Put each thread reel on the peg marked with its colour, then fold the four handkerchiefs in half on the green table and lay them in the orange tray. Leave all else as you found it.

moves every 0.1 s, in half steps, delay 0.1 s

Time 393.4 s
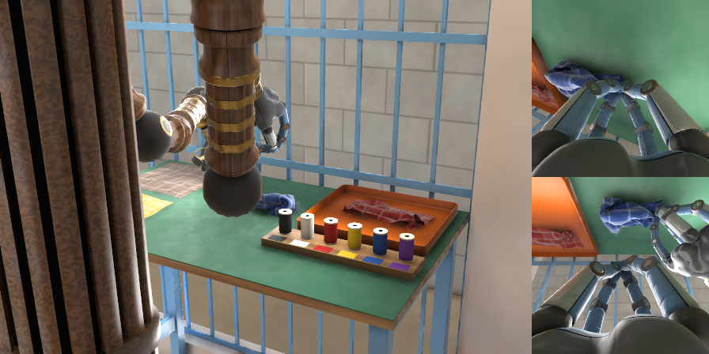C520 R502619631527585545470463588000t500493679i512500677m501508679r489501679e483600503 L479659648535593485409530473005t500511680i513500681m499486680r487499679e436590555

Rt500507495i494501496m500488492r511499493 Lt500493499i490500500m501508499r506500500
Rt500502498i501501500m501496497r504500497 Lt500492499m501509499r507501499
Lt500491499i489500497m501511499r509501500
Lt500491498m501512498r511501499
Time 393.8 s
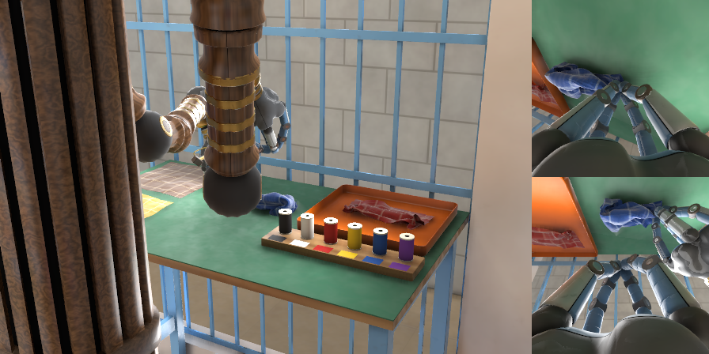C520 R502619631527585545470463588000t500492679i515500677m502509679r487501679e483600503 L479659648535593485409530473003t500510683i512500684m499487684r488500683e436590555

Rr505500498 Lt500488494i483500492m501516493r514500493
Lt500477487i468500482m501532482r528500481
Lt500468481i456499471m501543471r539500470
Rr505500497 Lt500467480i453498469m501544470r540499469
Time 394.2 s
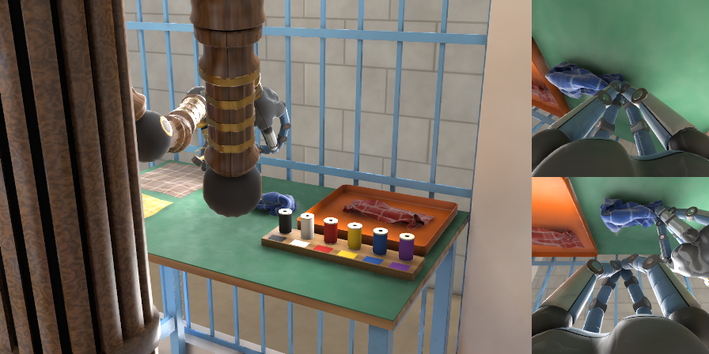C520 R502619631527585545470463588000t500492679i515500678m502509679r487501679e483600503 L479659648535593485409530473000t500509683i511502684m499491683r490501682e436590555

Lt500466479i453498468m501543469r541499469
Li452498468m501544469
Li452498467m501545468r542499468
Lt500466478i451499466m501546466r542500467
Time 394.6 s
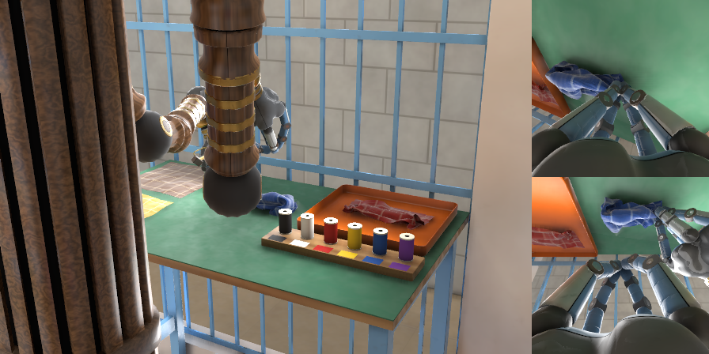C520 R502619631527585545470463588000t500492679i515500678m502509679r487501679e483600503 L479659648535592485409530473000t500508683i510500684m498489684r490500682e436590555

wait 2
L498496499
L496492501
L492490502
L490486503
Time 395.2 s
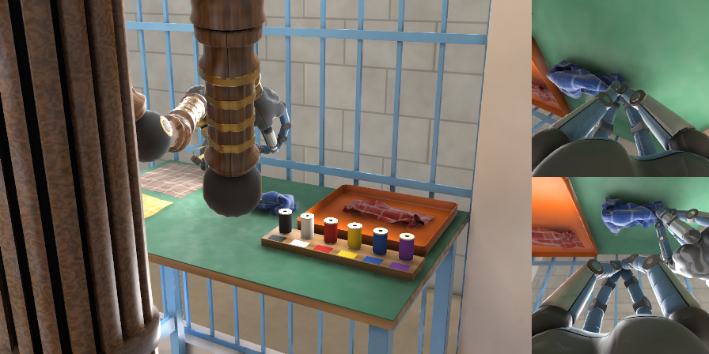C520 R502619631527585545470463588000t500492679i515500678m502509679r487501679e483600503 L478658648535593485409530473000t500508683i510500684m498489684r490499682e436590555

L488482503504500501500
L488480503509498502500e502500491
L488476503511496503500e498504484
L486474504515496502500e488510480
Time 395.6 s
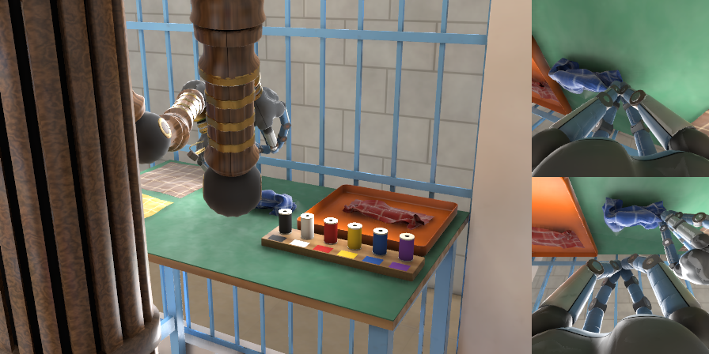C520 R502619631527585545470463588000t500492679i515500678m502509679r487501679e483600503 L475654650534594491409531473000t500508683i510500684m498489684r490499682e435591553

Rt500503498 L485474504518496504500
L486474504516496504500
L490480503513498503500
L494486502511498501500
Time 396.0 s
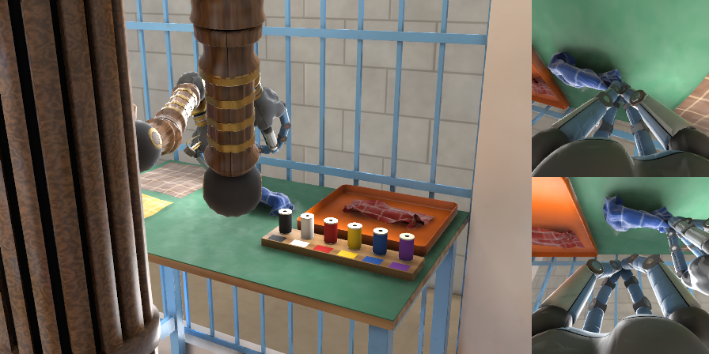C520 R502619631527585545470463588000t500492679i515500678m502509679r487501679e483600503 L472649651532595503409532475000t500508683i510500684m499490684r490499682e430594547

Rt500499500i503501501m500499499r499500500 L496492501
Rt500499500i500501501r502500500
Rt500501500m500499500 L499498498
Rt500501500
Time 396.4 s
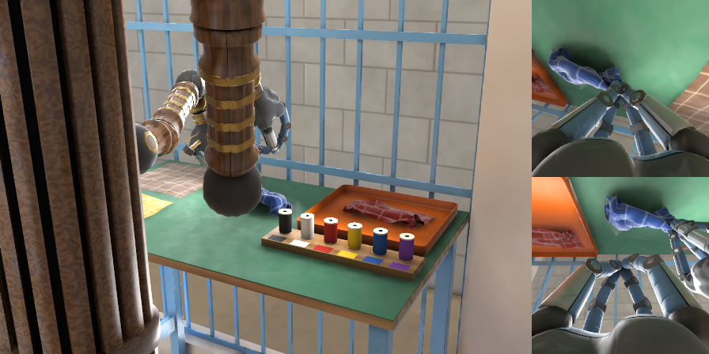C520 R502619631527585545470463588000t500491679i517500679m502510680r486501680e483600503 L472648652531595506409532475000t500508683i510500684m499490684r490499682e429594546

Ri497501500r504500499
Rm500498499r505500499
Ri496501500 L499500496
Ri495501499
Rt500502499i494501499r505500498
Ri494501499
Ri493501498
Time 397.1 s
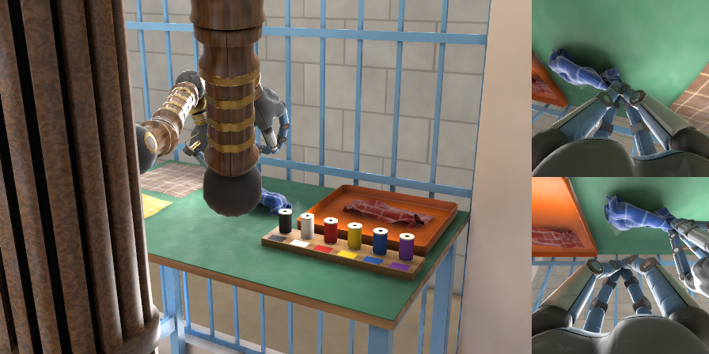C520 R502619631527585545470463588000t500491679i514501681m501510680r487501681e483600503 L472648652531595506409532475000t500508683i510500684m499490684r490499682e429595546

Rt500501499i495501497m500497498r505500497
R501502498t500498499i498501497m500499498r502500497
R501510496498500501500t500488501i508501499m500510500r492500499
R503520495495500504500t500482501i520501500m500525502r480500499
R505530495491500506500t500481500i522501500m501525501r478500499
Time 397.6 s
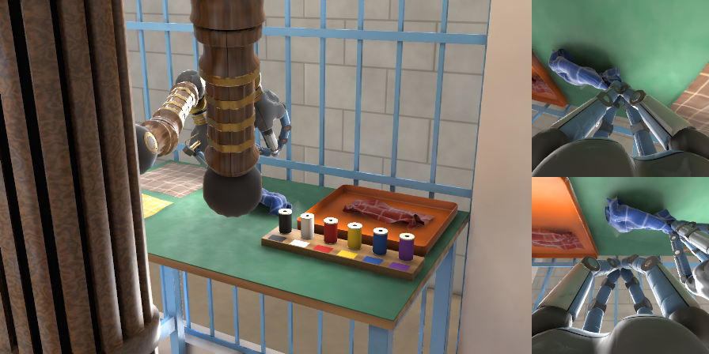C520 R503621631526586543471464589020t500480680i521501680m501519680r480501679e483600503 L472648652531595506409532475000t500508683i510500684m499490684r490499682e429595546

R507536494489500507500t500484499i515500499m500517499
R507538494489500507500t500491499
R507536494489500507500i502499500r497499501
R507534494489500507500i500499500
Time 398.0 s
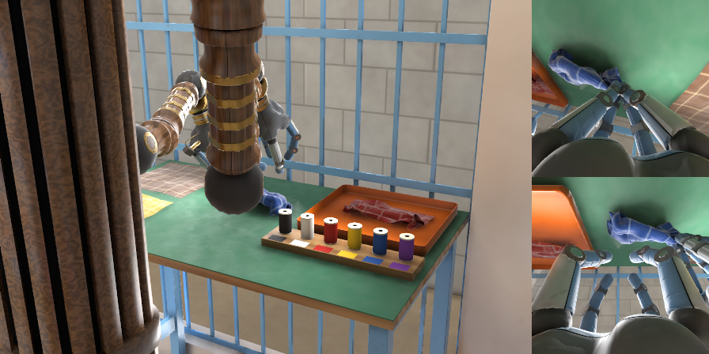C520 R504630629521591536473470591051t500465679i536501679m501536679r464501679e484599505 L472648652531595506409532475000t500508683i510500684m499490684r490499682e429595546

R507534494489500507500m499500500r501499500
R507536494489500507500t500501500i499499500m499499500
R507536494489500505500
R507536494489500505500
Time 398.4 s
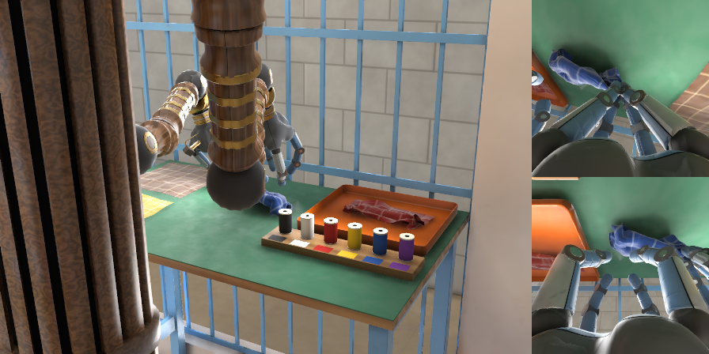C520 R505639628517594528474477594050t500465679i535500679m500535679r465500679e485598508 L472648652531595506409532475000t500508683i510500684m499490684r490499682e429595546

R505536495489500507500
R505532495489500507500
R503528497491500506500
R501526498493500506500e495494518
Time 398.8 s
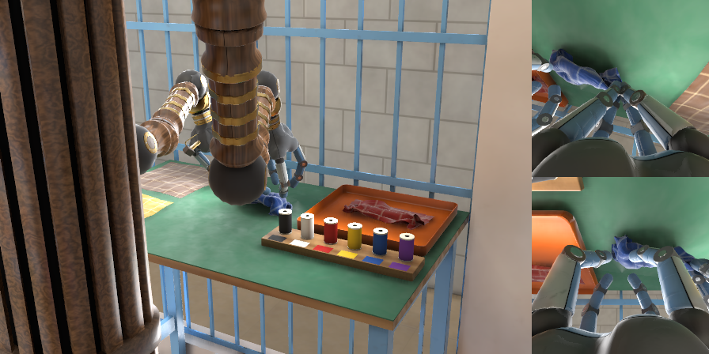C520 R506647628512597520475483595050t500466679i535500679m500535679r465500679e485597511 L472648652531595506409532475000t500508683i510500684m499490684r490499682e429595546

R499524498493500504500
R498522499493500504500
R500522500493500504500
R501524498493500504500
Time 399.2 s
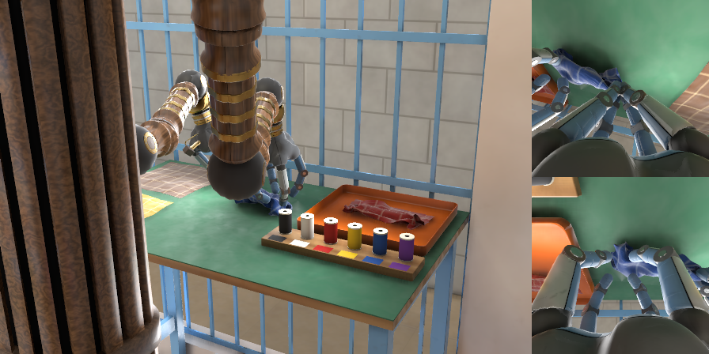C520 R506653628509599514475488596050t500466679i535500679m500535679r465500679e485595515 L472648652531595506409532475000t500508683i510500684m499490684r490499682e429595546

R501520498495500504500
R502516499497500503500
R500508500497500503500
R499502498
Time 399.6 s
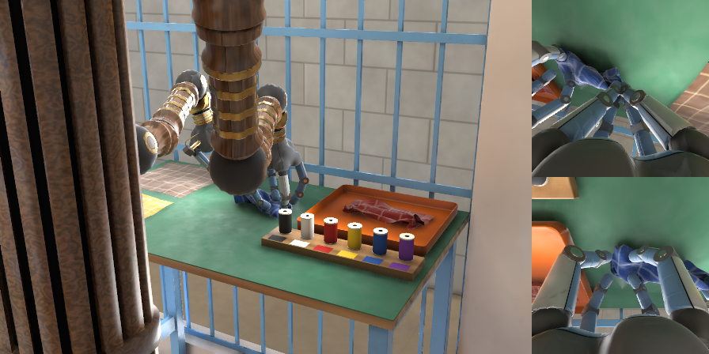C520 R506657628506599510476491597050t500466679i535500679m500535679r465500679e485594517 L472648652531595506409532475000t500508683i510500684m499490684r490499682e429595546

hold
hold
hold
R497504497498500501500
R495510497497500503500
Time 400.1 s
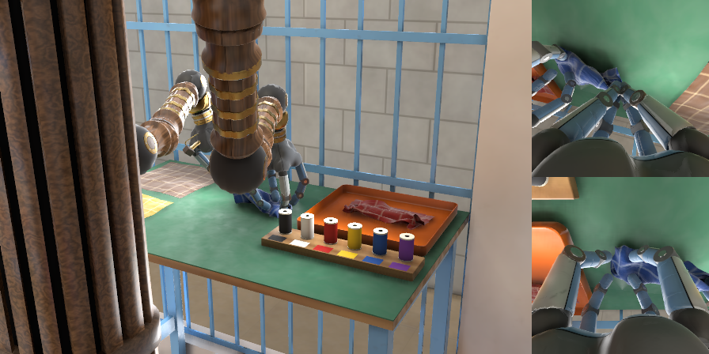C520 R506657627506599510476492597050t500466679i535500679m500535679r465500679e485594517 L472648652531595506409532475000t500508683i510500684m499490684r490499682e429595546

R494512500495500504500
R496510499495500504500
R497506497
hold
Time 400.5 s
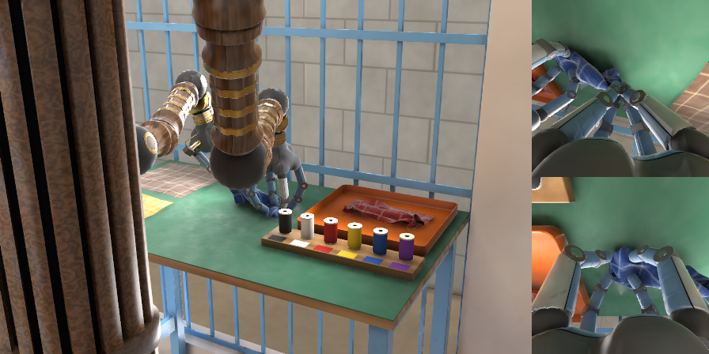C520 R505660627503600506476495597050t500466679i535500679m500535679r465500679e485593520 L472648652531595506409532475000t500508683i510500684m499490684r490499682e429595546

R499498498
Rt500502500i497500500m500497500r503500500
R499498498t500504500i495500500m500495500r505500500
Rt500504500i495500500m500495500r505500500
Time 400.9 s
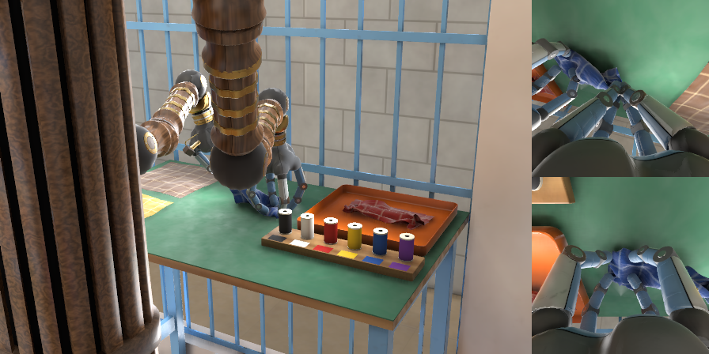C520 R505660627503600506476495597044t500468679i532500679m500532679r468500679e485593520 L472648652531595506409532475000t500508683i510500684m499490684r490499682e429595546

Rt500504500i495500500m500495500r505500500
Rt500504500i495500500m500495500r505500500
Rt500504500i494500500m500495500r505500500
Rt500504501i494500500m500495500r505500500
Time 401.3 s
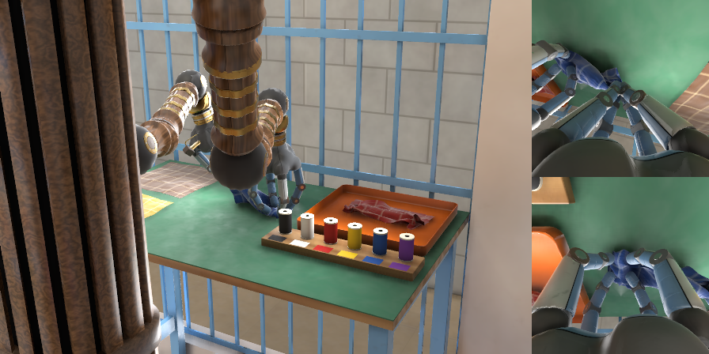C520 R505660627503600506476495597035t500473679i527500679m500527679r473500679e485593520 L472648652531595506409532475000t500508683i510500684m499490684r490499682e429595546

Rt500504501i494500500m500495500r505500500
Rt500505500i494500500m500495500r505500500
Rt500506500i494500500m500494500r506500500
Rt500506500i493500500m500494500r506500500
